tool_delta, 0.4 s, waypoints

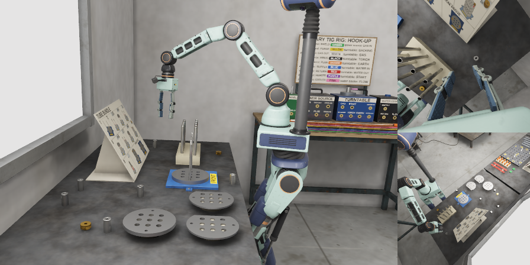R -158 321 1748, -3 100 -8, -86 1 51, 54. Base. Camera 1360, 1 23 97, 100 -4 0

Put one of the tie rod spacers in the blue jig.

R503561602499490501490
